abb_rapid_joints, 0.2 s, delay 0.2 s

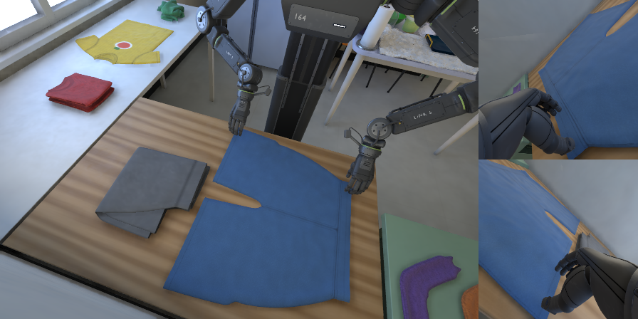R joints -22 43 -41 126 -20 -61 65, 273 -169 49, 0 0 -100, 100 0 0, 48, tips 13 9 105, 18 69 106, 3 70 105, -10 71 102, -23 72 92. L joints 61 60 -121 115 -5 -52 108, 379 254 50, 0 0 -100, -100 0 0, 48, tips 13 -9 105, 18 -70 106, 3 -70 105, -10 -71 102, -23 -72 92. Torso joints 849. Base. Camera 912 -20 712, -59 -13 -80, -31 95 7
T_ROB_R: MoveAbsJ [-22.1,42.8,-41.2,126.4,-20.1,-61.3,64.6], vmax, fine, tool0;
T_ROB_R: g_MoveTo 47.7;
T_ROB_R: Set_thumb [12.8,9.4,104.8];
T_ROB_R: Set_index [17.6,69.2,105.7];
T_ROB_R: Set_middle [3.4,70.1,105.4];
T_ROB_R: Set_ring [-10.4,70.8,102.3];
T_ROB_R: Set_little [-22.8,72.4,91.8];
T_ROB_L: MoveAbsJ [60.8,60.4,-121.5,114.5,-5.0,-51.6,108.1], vmax, fine, tool0;
T_ROB_L: g_MoveTo 48.3;
T_ROB_L: Set_thumb [12.9,-9.0,104.6];
T_ROB_L: Set_index [17.6,-69.6,105.7];
T_ROB_L: Set_middle [3.5,-70.3,105.3];
T_ROB_L: Set_ring [-10.4,-70.6,102.2];
T_ROB_L: Set_little [-22.7,-72.3,91.6];
Set_torso [849.0];
Set_base [0.0,0.0,0.0];

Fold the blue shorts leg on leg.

T_ROB_R: MoveAbsJ [-23.2,42.4,-41.5,125.5,-21.8,-60.2,65.5], vmax, fine, tool0;
T_ROB_R: g_MoveTo 47.8;
T_ROB_R: Set_thumb [13.0,9.1,104.8];
T_ROB_R: Set_index [17.6,69.4,105.7];
T_ROB_R: Set_middle [3.4,70.5,105.4];
T_ROB_R: Set_ring [-10.5,70.9,102.3];
T_ROB_R: Set_little [-22.7,72.3,91.8];
T_ROB_L: MoveAbsJ [59.4,59.9,-121.2,113.2,-6.3,-51.2,109.1], vmax, fine, tool0;
T_ROB_L: g_MoveTo 48.7;
T_ROB_L: Set_thumb [12.8,-8.9,104.6];
T_ROB_L: Set_index [17.6,-69.4,105.7];
T_ROB_L: Set_middle [3.4,-70.2,105.3];
T_ROB_L: Set_ring [-10.5,-70.7,102.2];
T_ROB_L: Set_little [-22.7,-72.2,91.7];
Set_base [0.0,0.2,0.0];
